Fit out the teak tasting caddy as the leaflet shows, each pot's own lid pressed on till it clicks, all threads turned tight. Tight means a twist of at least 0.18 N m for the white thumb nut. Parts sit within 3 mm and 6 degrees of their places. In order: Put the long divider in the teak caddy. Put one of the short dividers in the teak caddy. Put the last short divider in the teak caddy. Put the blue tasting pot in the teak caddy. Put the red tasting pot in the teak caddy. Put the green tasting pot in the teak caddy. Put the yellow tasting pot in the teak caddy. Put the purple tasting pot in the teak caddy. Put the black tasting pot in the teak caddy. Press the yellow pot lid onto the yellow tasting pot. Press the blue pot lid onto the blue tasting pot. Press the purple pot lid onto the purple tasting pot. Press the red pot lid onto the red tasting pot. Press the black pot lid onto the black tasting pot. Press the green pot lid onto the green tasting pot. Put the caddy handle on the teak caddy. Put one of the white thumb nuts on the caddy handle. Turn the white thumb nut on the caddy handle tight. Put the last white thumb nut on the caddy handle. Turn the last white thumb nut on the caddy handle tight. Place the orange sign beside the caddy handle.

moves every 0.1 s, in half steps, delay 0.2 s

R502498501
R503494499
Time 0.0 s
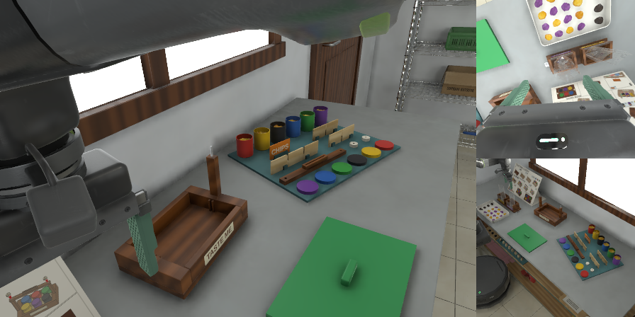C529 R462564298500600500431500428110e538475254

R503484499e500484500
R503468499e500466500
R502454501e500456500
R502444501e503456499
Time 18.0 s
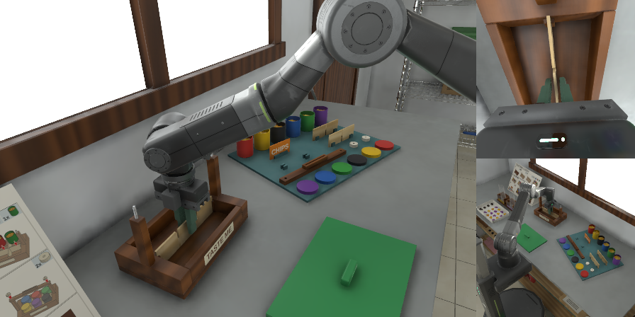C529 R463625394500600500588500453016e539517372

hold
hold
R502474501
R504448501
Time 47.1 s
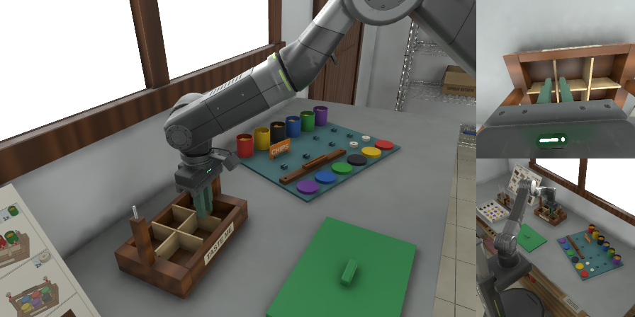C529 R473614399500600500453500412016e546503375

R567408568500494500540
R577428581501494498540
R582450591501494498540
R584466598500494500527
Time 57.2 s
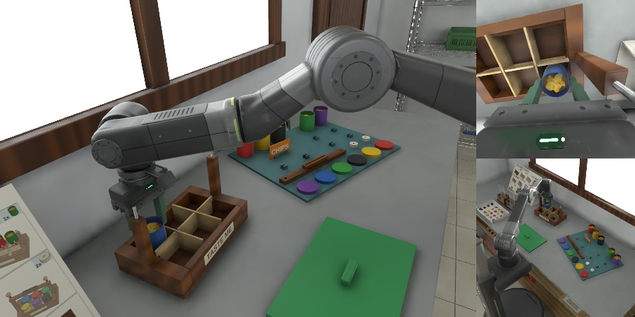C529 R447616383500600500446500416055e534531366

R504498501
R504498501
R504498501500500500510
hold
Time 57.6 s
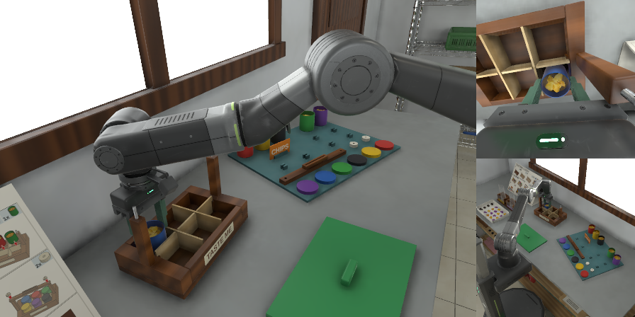C529 R446617383500600500446500416055e534531366

hold
R502498501
hold
hold
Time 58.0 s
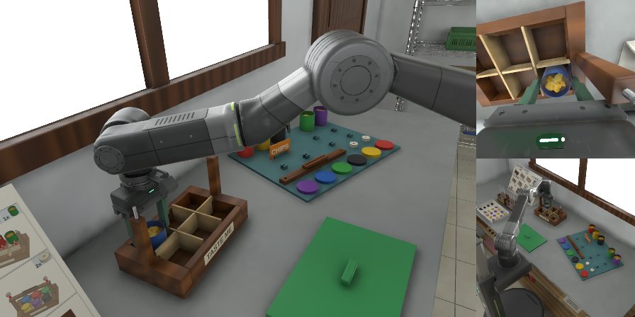C529 R446617383500600500446500416065e534532366

hold
R504476501
R505456504
R513448522500498500500
R522454546500496500507
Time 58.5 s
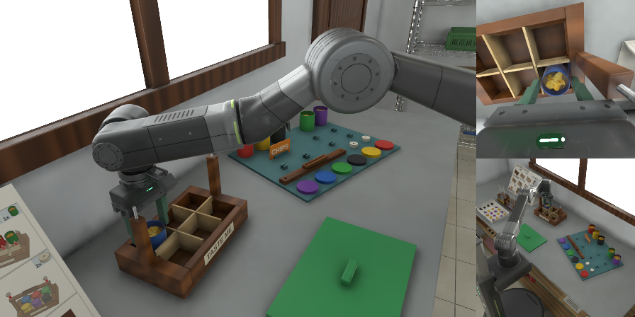C529 R446614383500600500446500416065e534531366

R536462579500494500500
R548468602500490500500
R556476616500490500500
R557482620500490500500
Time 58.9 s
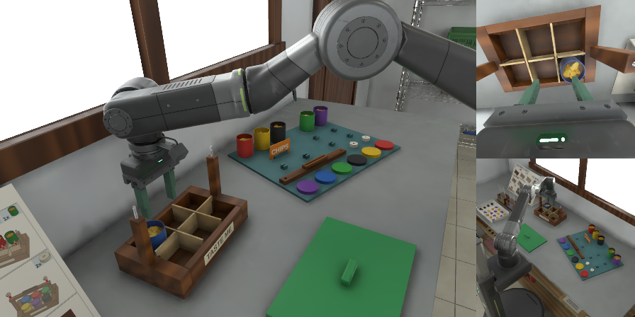C529 R452606395500600500449500414065e537521371

R556488622501490498500
R556492622500490500500
R558496623500490500500
R558496623500490500500
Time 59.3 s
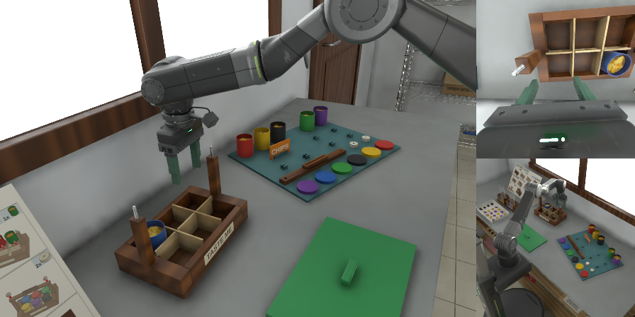C529 R463602421500600500456500410072e543512385

R556498622500490500500
R556502622500490500500
R557506620503490499500
R557508620503490499500
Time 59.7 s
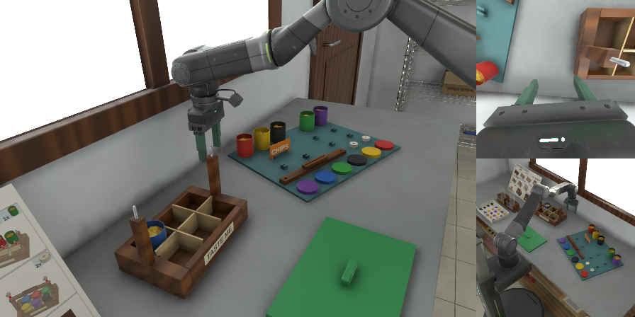C529 R477602451500600499464499407072e549511403

R555510619500488500500
R555514619500488500500
R553518612502490501500
R547522602502492501500
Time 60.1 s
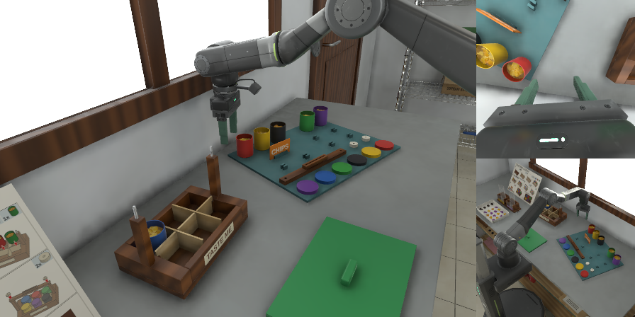C529 R489605478500600499472500404072e554518418

R535526574500494500500
R522528544500496500500
R510518519
hold
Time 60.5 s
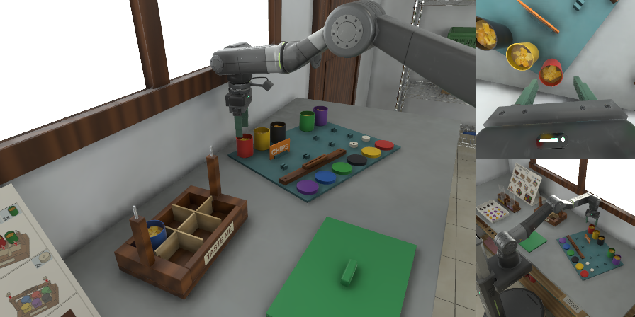C529 R496611495500600499477499403072e557528428

hold
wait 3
R499498496
hold
R501498496
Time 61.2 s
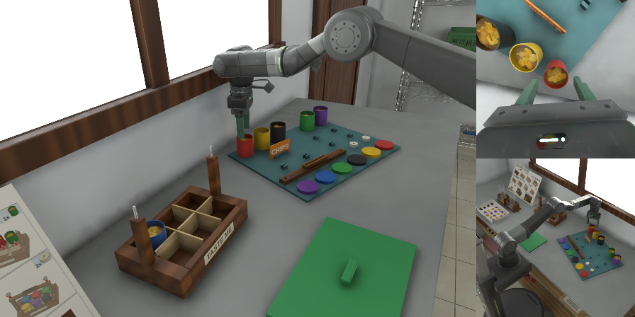C529 R496612495500600500477500403072e557529429

hold
hold
R503510497
R505522498
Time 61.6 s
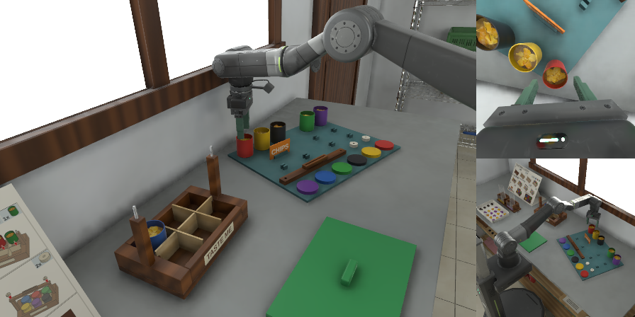C529 R496612495500600500477500403072e556529428

R505530498
R503530499
R503520499
R503510499
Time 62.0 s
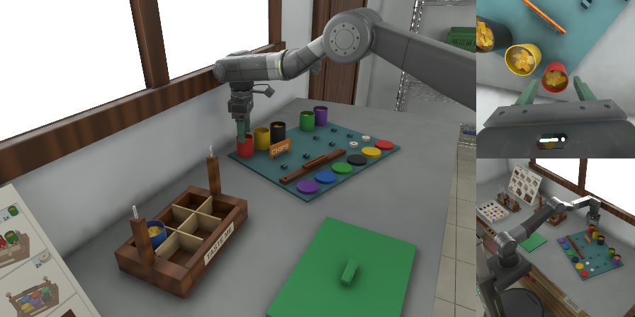C529 R497617495500600500477500403072e556531429

hold
hold
R501498498500500500480
hold
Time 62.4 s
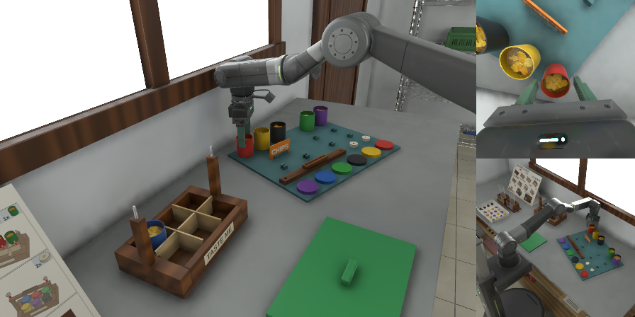C529 R497619495500600500477500403072e556532429

hold
hold
hold
hold
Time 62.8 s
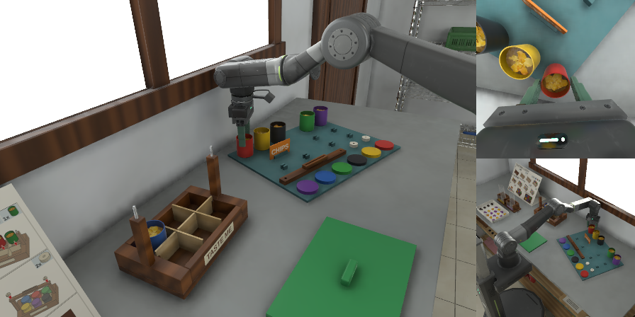C529 R497619495500600500477500403055e556532429

R503498499500500500496
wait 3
R501474498
R501448498
R501424498
R501416496
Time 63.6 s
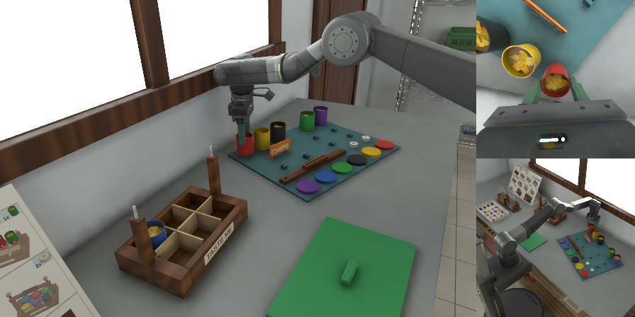C529 R497614495500600500477500403055e556529429

R497426484500498500500
R489440466500496500500
R477444441500494500500
R466438418500490500500
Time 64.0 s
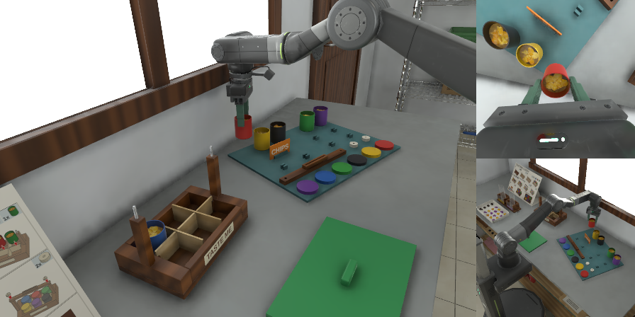C529 R496600493500600500478500402055e558523427

R459436400500488500500
R457438395500490500500
R455442393500490500500
R454444390500488500500
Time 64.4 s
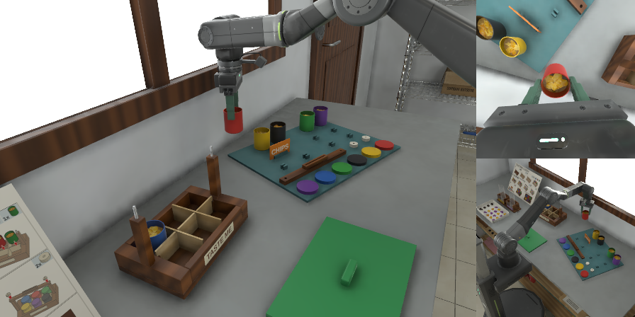C529 R487586472500600500486500401055e556507413

R454450386500488500500
R454454386500490500500
R454462386498490499500
R452470385498488499500
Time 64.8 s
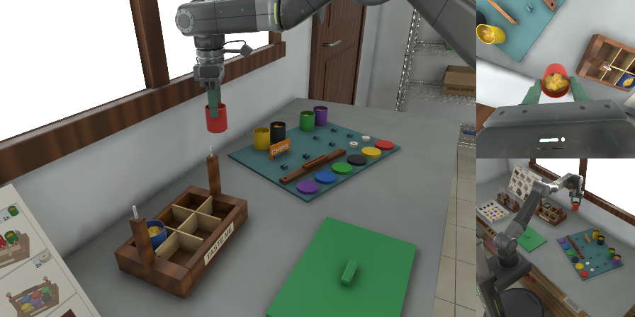C529 R478576451500600501493501400055e555501403

R451480383500488500500
R451490381499488502500
R452512383499488502500
R454534390500488500500
